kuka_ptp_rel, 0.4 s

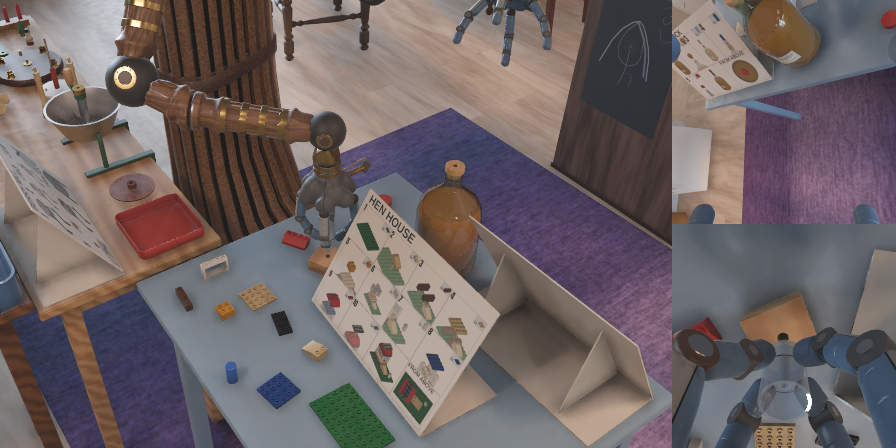R joints 84 39 -112 100 36 -83 91, 518 -324 101, 0 0 -100, 49 -87 0, 29, tips 0 -23 178, 24 -1 178, 1 25 179, -25 1 178. L joints 43 13 -20 107 61 -108 15, 625 254 382, 27 -74 -61, -96 -26 -11, 195, tips 0 110 179, 110 0 179, 0 -110 179, -110 0 179. Torso joints 557. Base. Camera 1307 -1379 1257, -45 61 -65, 81 59 0

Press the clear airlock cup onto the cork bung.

R: PTP_REL {A1 -1.50, A2 4.69, A3 3.91, A4 10.37, A5 4.88, A6 -8.67, A7 0.33}
R: GRIP(13.4)
R: SET_thumb({thumb_x 0.0, thumb_y 8.5, thumb_z -7.4})
R: SET_index({index_x -10.9, index_y 1.0, index_z -10.4})
R: SET_middle({middle_x -0.1, middle_y -11.1, middle_z -12.5})
R: SET_ring({ring_x 10.2, ring_y -0.2, ring_z -10.8})
